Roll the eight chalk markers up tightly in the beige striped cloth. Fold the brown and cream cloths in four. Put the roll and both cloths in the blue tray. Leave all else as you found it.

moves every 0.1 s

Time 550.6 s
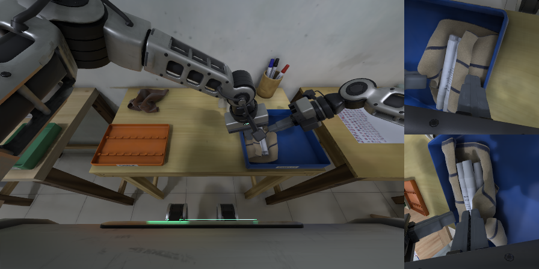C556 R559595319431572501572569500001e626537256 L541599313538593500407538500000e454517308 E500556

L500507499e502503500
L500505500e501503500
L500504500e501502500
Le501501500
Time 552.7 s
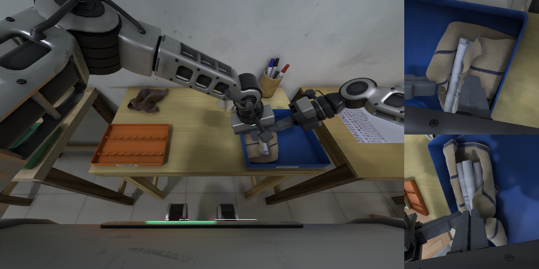C556 R559595319431572501572569500001e626536255 L546599313540591500409540500000e458520308 E500556

hold
hold
hold
hold
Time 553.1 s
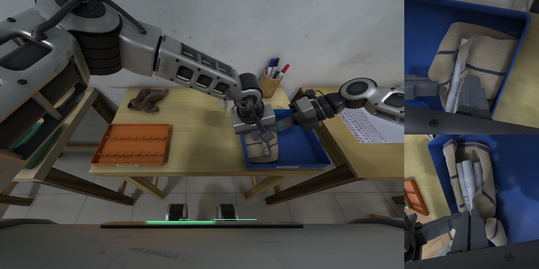C556 R559595319431572501572569500001e626536255 L547599313541591500409541500000e458520308 E500556

hold
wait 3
L502500500
L504500501
L505500501
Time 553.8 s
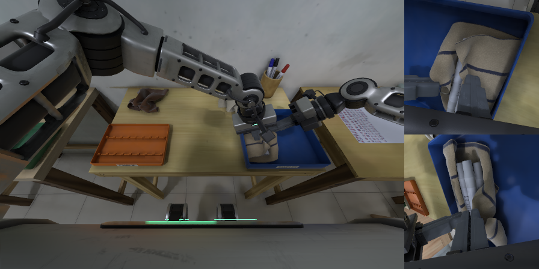C556 R559595319431572501572569500001e626536255 L547599314541591500409541500000e459520308 E500556

L504500501500500499500
L504501502
L504501503
L503500502
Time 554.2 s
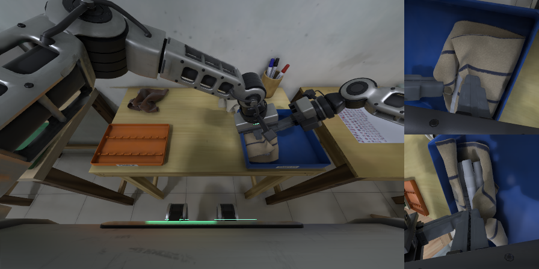C556 R559595319431572501572569500001e626536255 L549599315542591500409542500000e460521308 E500556

L503500503500500499500
L503500504
L502500504
L502501505500500499500
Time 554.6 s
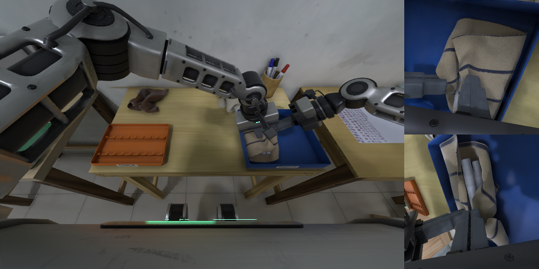C556 R559595319431572501572569500001e626536255 L550599316542591500409542500000e460522308 E500556

L502501506
L501500507
L501500506
L502500507500500499500
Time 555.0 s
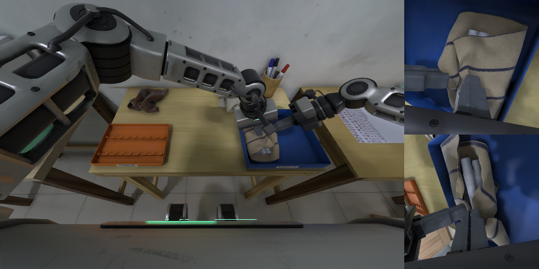C556 R559595319431572501572569500001e626536255 L551599319543590500410543500000e460524308 E500556

L502500507
L501501507
L500501506
L500501507
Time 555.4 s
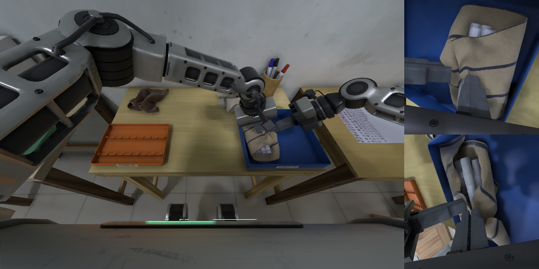C556 R559595319431572501572569500001e626536255 L551599321544590500410544500000e461525308 E500556

L501500508
L501500507
L501500507
L501501508
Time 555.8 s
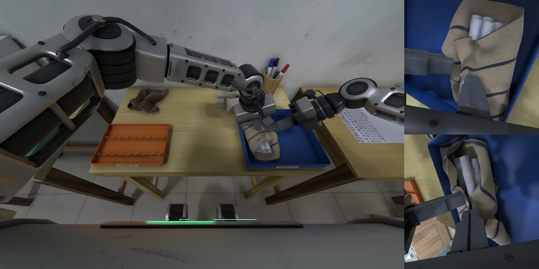C556 R559595319431572501572569500001e626536255 L551599324544590500410544500000e461527307 E500556

L501501508
L500500507
L500500508
L501500508
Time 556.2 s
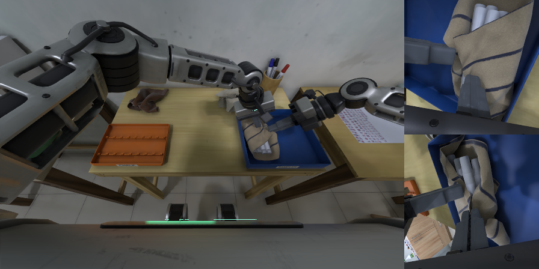C556 R559595319431572501572569500001e626536255 L552599328544590500410544500000e462528307 E500556

L501500507
L500500504
L500500502
hold
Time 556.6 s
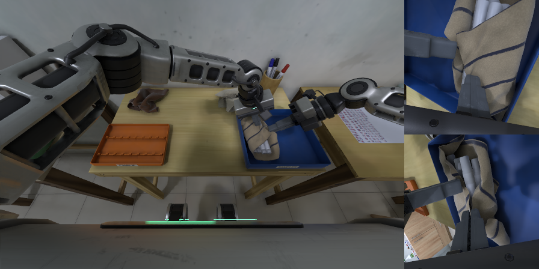C556 R559595319431572501572569500001e626536255 L552599330544590500410544500000e462529307 E500556

hold
hold
L500500497
L500500495
L499500495
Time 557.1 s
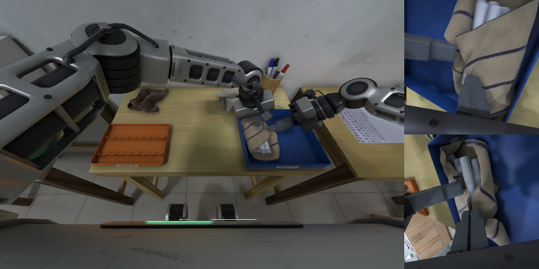C556 R559595319431572501572569500001e626536255 L552599328544590500410544500000e462529307 E500556

L499500495
L499500494
L500500494
L500500494
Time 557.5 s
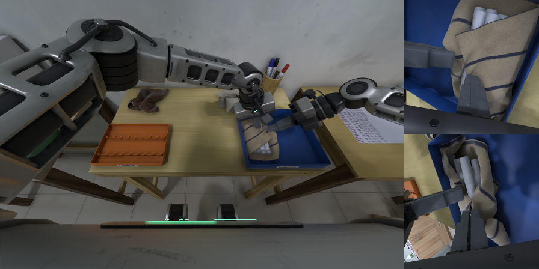C556 R559595319431572501572569500001e626536255 L551599326544590500410544500000e461527307 E500556

L500500494
L499501494
L499501494
L499500495
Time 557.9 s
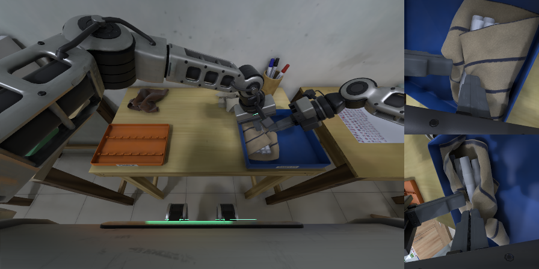C556 R559595319431572501572569500001e626536255 L551599324544590500410544500000e461527308 E500556

L500500494
L500500494
L500500495
L500500495
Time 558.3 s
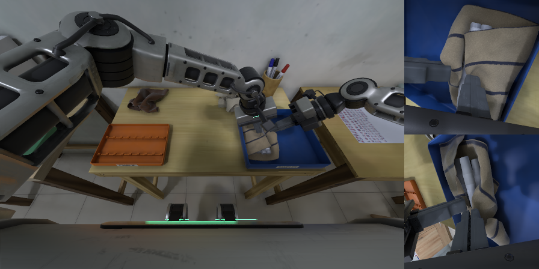C556 R559595319431572501572569500001e626536255 L551599321544590500410544500000e460526308 E500556

L500500495e502495500
L500500494
L499500494
L499501494
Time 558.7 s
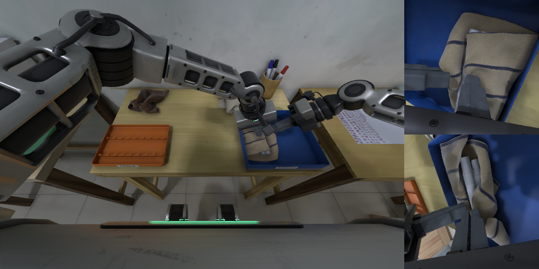C556 R560593316431572500572569500001e628533253 L553597315544590500410544499000e462522303 E500556

L500500495
L500500494
L500500494
L500500495
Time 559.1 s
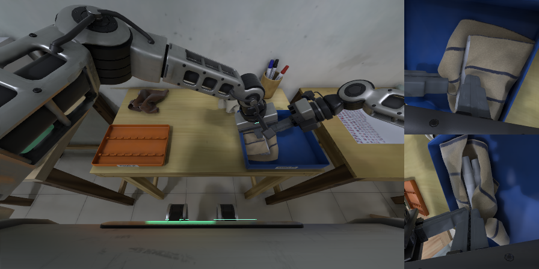C556 R560593315431572500572569500001e628533253 L553597313544590500410544499000e462520303 E500556

L500500496
L500500497
hold
hold
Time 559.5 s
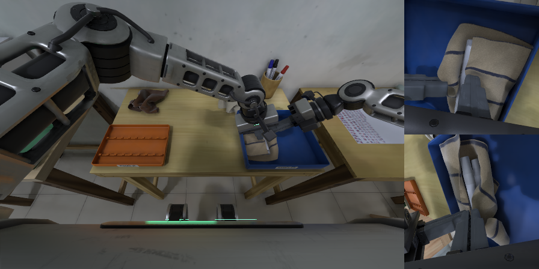C556 R560593316431572500572569500001e628533253 L553597311544590500410544499000e462520303 E500556

hold
L500500497
L500500495
L500500494
L500500494
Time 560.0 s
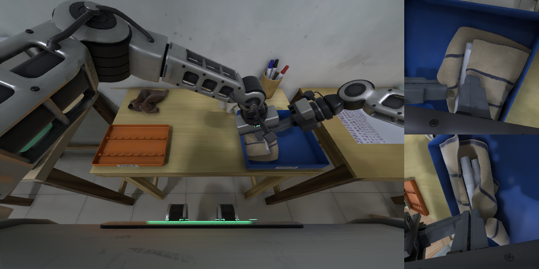C556 R560593316431572500572569500001e628533253 L553597310544590500410544499000e462519303 E500556

L500500496
L500500498
L499497499
L499494499
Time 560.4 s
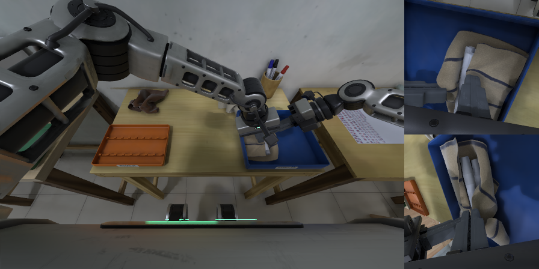C556 R560593315431572500572569500001e628533253 L552596308544590500410544499000e462519303 E500556

L499491500
L498489500
L495489502500500497500
L492491504500500494500
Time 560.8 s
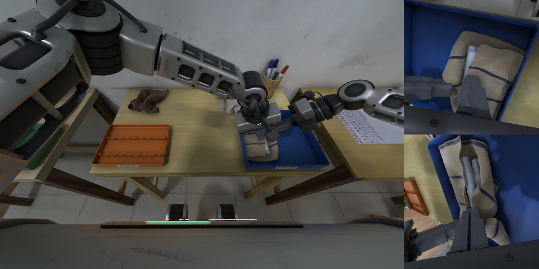C556 R560593315431572500572569500001e628533253 L551592309545589501411545499000e460516303 E500556

L486492507500500493500
L481491509500500493500
L476491512500500493500
L475493513500500493500
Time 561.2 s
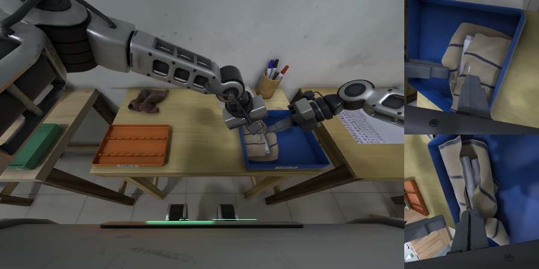C556 R560593315431572500572569500001e628533253 L544588313555584501416555499000e447516304 E500556

L483496509
hold
hold
hold
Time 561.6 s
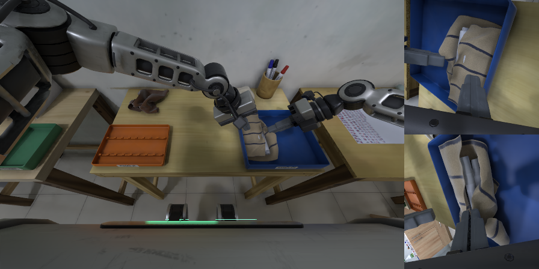C556 R560593315431572500572569500001e628533253 L539587315557582501418558499000e441517304 E500556

hold
R499499500 L496501495501499499500
R499498501500500499500 L493502491502499499500
R498498501500500498500 L491502489502499499500
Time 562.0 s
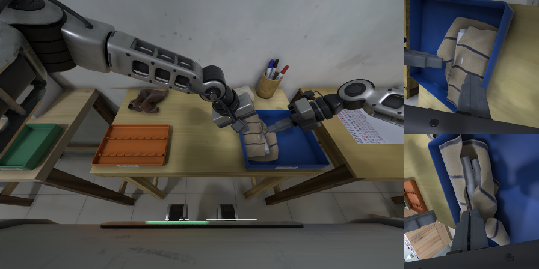C556 R560592316431572500572569500001e628533253 L538588313558581503419558499000e439516304 E500556

R498498501500500498500 L491502490502498499500
R498498501 L491502490502498499500e495488498
R498498501500500499500 L491501489503498499500e495491498
R499498501500500498500 L491502489503498499500
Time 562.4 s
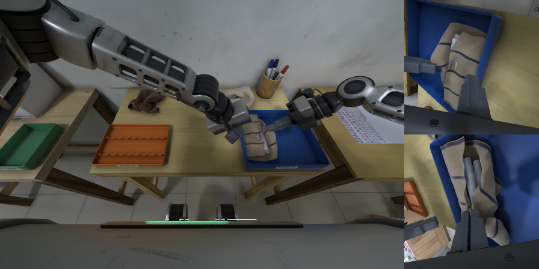C556 R558595320432574500574568499001e625537257 L533592313559580506419559500000e435515308 E500556

R498498501 L491502489502498499500
R498498500500500499500 L491502490502498499500
R498498500500500498500 L492502490503498499500
R499498501 L491502489503498499500
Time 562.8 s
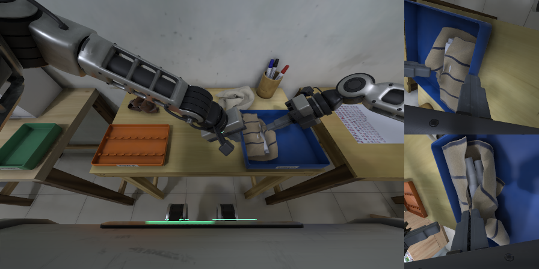C556 R557594320435576501576565500001e625536257 L528592308560579511421561500000e431518308 E500556

R498498501500500499500 L492502490502499499500
L495501494501499499500
hold
hold
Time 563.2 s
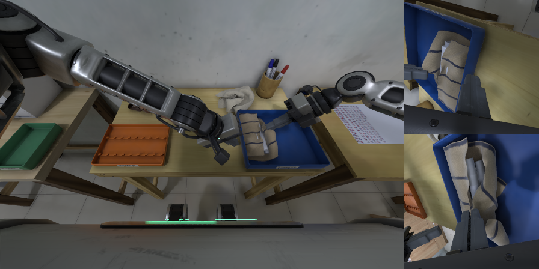C556 R556593320436576501576564500001e625536258 L526593305561578514421562500000e427521308 E500556

hold
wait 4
R499499500500500499500
R498499500500500498500
R497498500500500497500
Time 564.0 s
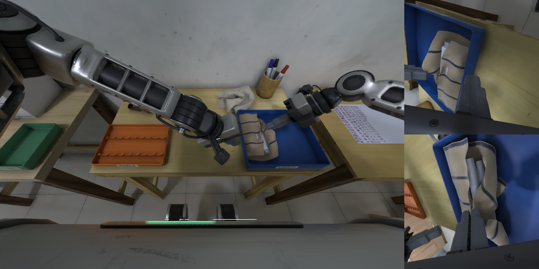C556 R556593320437577501577563500001e625536258 L526593305561578514421562500000e427521308 E500556

R497498500
R497498501500500498500
R498499501500500498500
R498499501500500498500
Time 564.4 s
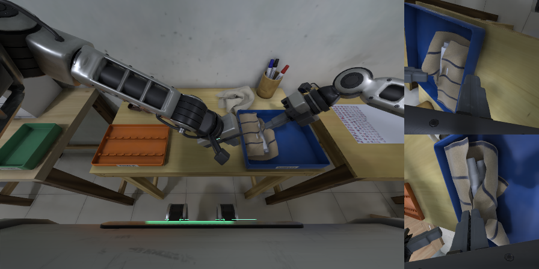C556 R555593320439580500580561500001e625536259 L526593305561578514421562500000e427521308 E500556

R497499500500500498500
R497499500500500497500
R497499500
R498498500500500498500
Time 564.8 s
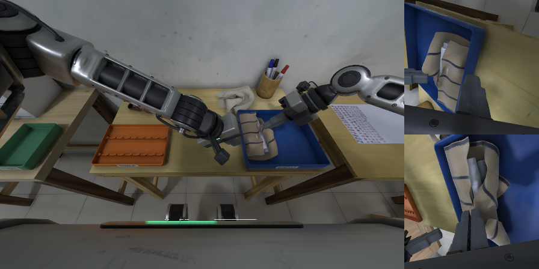C556 R554592320442582500582558500001e624536260 L526593305561578514421562500000e427521308 E500556

R498498500500500498500
hold
hold
hold
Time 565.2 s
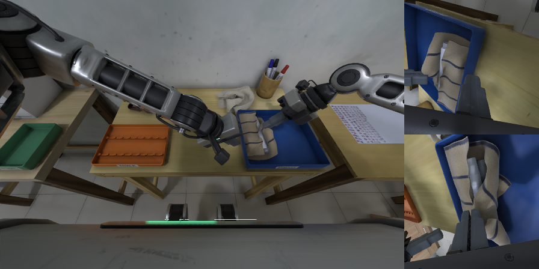C556 R553592320444583500583556500001e624536261 L526593305561578514421562500000e427521308 E500556

hold
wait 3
L505502495503499504500
L511503490506497508500
L514503488507496509500
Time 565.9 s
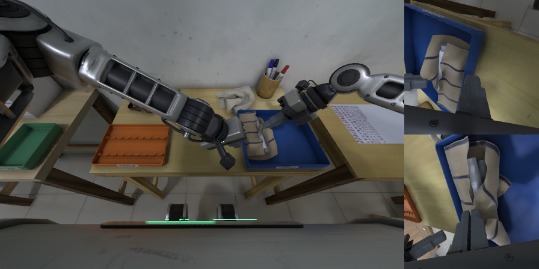C556 R553592320444583500583556500001e624536261 L528593304558580517419559501000e433521309 E500556

L513502489507496509500
L513502489508496509500
L513501489508495509500
L513502489507495509500
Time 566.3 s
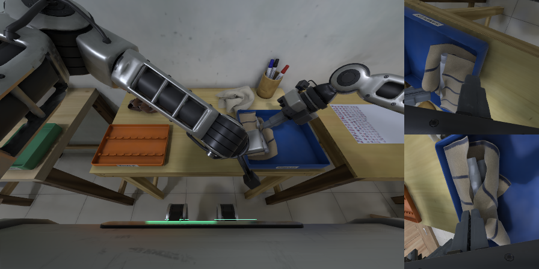C556 R553592320444583500583556500001e624536261 L534594298544585531411546501000e449521309 E500556

L512502490506496509500
L508501493504498506500
hold
hold
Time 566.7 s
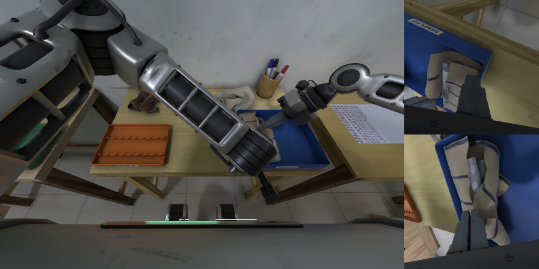C556 R553592320444583500583556500001e624536261 L537595295535586538407538500000e460520307 E500556

hold
hold
hold
R499500500500500499500
R498500500
